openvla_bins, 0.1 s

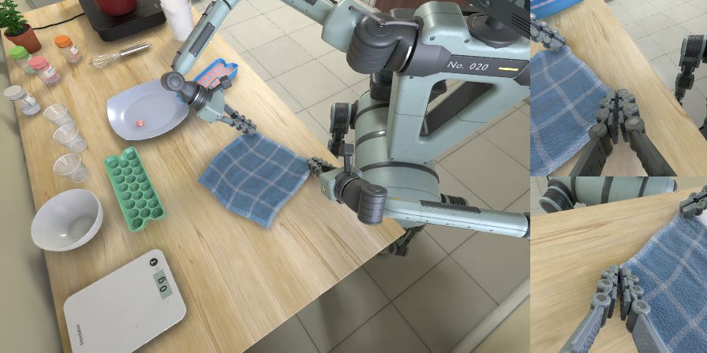R -46 -143 791, 74 36 57, -3 86 -51, 4. L 133 -36 723, -29 -36 89, 93 -31 17, 2. Camera 1378, -2 -51 -86

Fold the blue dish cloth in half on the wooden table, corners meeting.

127 128 126 128 128 129 13 127 128 126 128 128 128 0
